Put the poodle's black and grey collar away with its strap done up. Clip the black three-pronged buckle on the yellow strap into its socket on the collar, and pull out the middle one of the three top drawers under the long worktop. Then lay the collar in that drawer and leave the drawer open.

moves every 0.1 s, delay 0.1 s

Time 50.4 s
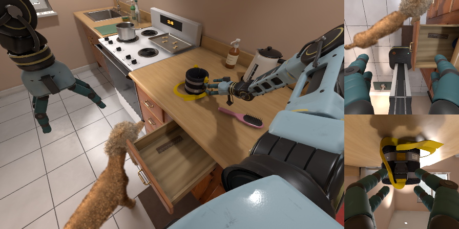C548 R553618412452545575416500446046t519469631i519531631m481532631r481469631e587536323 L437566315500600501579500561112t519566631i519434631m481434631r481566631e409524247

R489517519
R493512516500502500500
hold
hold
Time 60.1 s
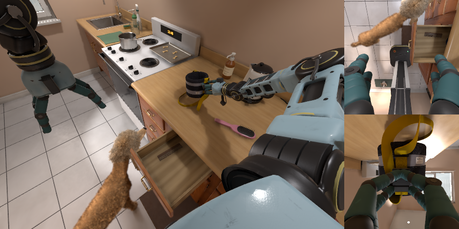C548 R550623417455546577414500449000t518494628i519503628m481520631r481479631e590545323 L437566315500600500579500561112t519566631i519434631m481434631r481566631e409524246

hold
R497498496500499501500
R493494488500496500500
R488487473500493500500
R484481461500490500500
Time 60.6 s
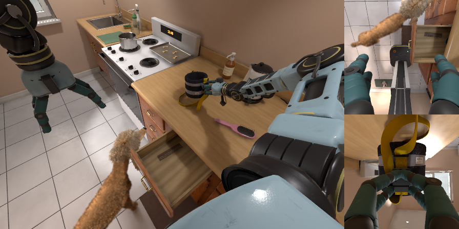C548 R547621413452546575416500446000t518494628i519503628m481520631r481479631e589540323 L437566315500600500579500561112t519566631i519434631m481434631r481566631e409524246

R482476453500489500500e485446494
R481474449500488500500e483447491
R480474448500487500500
R479475447500487500500
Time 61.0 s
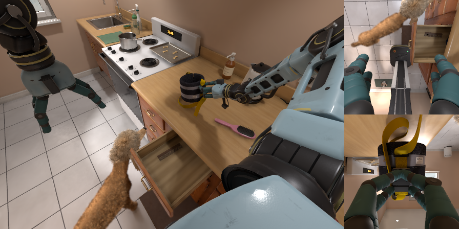C548 R542613398444546569423501437000t518494628i519503628m481520631r481479631e585526321 L437566315500600500579500561112t519566631i519434631m481434631r481566631e409524246

R478477447500486500500
R477481446499486500500
R476491444499486500500e490475487
R476503444499486500500e493486493
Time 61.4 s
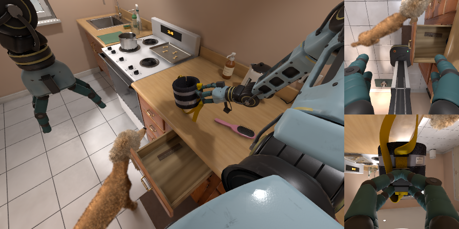C548 R534605379435547559433501426000t518494628i519503628m481520631r481479631e581513315 L437566315500600500579500561112t519566631i519434631m481434631r481566631e409524247

R476516445499486500500 L500501502
R477525447499486500500
R478530449499486500500
R479532449500486500500
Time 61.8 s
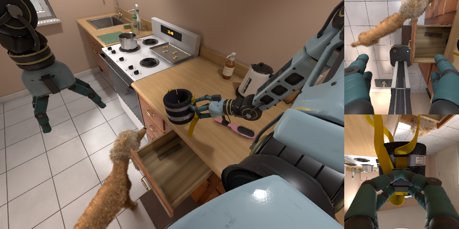C548 R525611357426548546447501415000t518494628i519503628m481520631r481479631e582513315 L437566315500600500579500561112t519566631i519434631m481434631r481566631e409524247

R479532449500487500500
R478533450499488499500e510532513
R478536454498490498500
R478541459498493497500
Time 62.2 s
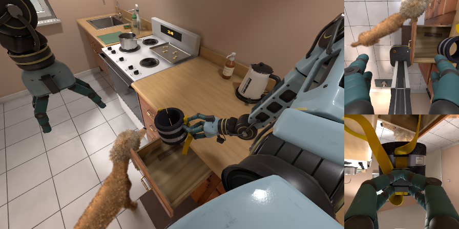C548 R517623340421550535460501408000t518494628i519503628m481520631r481479631e586524320 L437566315500600500579500561112t519566631i519434631m481434631r481566631e409524247

R478548469497499495500
R479553479496505494500
R481557489495511492500
R483558496495514491500
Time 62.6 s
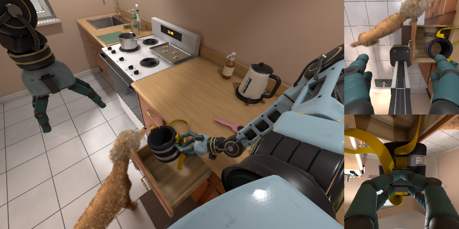C548 R510638331424555535458500409000t518494628i519503628m481520631r481479631e592541320 L437566315500600500579500561112t519566631i519434631m481434631r481566631e409524247

R485556500494515491500
R486554502494515492500
R487550502495515493500
R488548502496514494500
